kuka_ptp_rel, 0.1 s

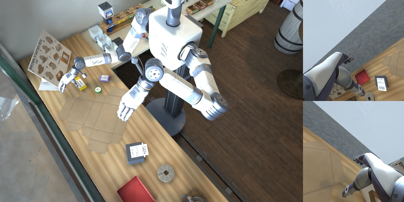R joints 22 12 15 73 22 -51 -22, 661 -387 940, 21 0 -98, 98 -1 21, 96, tips 15 -12 123, 21 106 124, 4 106 125, -13 107 122, -28 104 102. L joints 109 56 -69 103 81 -96 43, 537 272 1440, 2 0 -100, -100 3 -2, 96, tips 15 12 123, 21 -106 124, 4 -106 125, -13 -107 122, -28 -104 102. Torso joints 883. Base. Camera 759 661 2244, -33 -39 -86, -77 63 2

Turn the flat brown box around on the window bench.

R: PTP_REL {A1 0.00, A2 0.00, A3 0.00, A4 0.17, A5 -0.05, A6 -0.16, A7 0.08}
L: PTP_REL {A1 -2.43, A2 -1.33, A3 1.45, A4 -0.82, A5 -1.93, A6 1.20, A7 -0.86}
SET_torso({t1 -0.9})
